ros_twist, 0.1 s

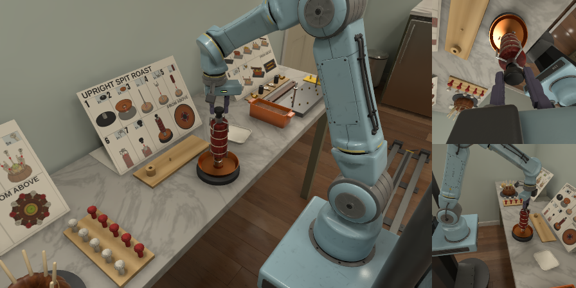R 512 -27 246, 0 1 -100, -70 -71 -1, 30. Base. Camera 5 611 722, 49 -63 -60, -78 -62 1

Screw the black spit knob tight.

twist: {linear: {x: 0.017, y: -0.026, z: 0.000}, angular: {x: 0.01, y: 0.03, z: -2.13}}
gripper: {position: 0.025}
cmd_vel: {linear: {x: 0.000, y: 0.000}, angular: {z: 0.00}}
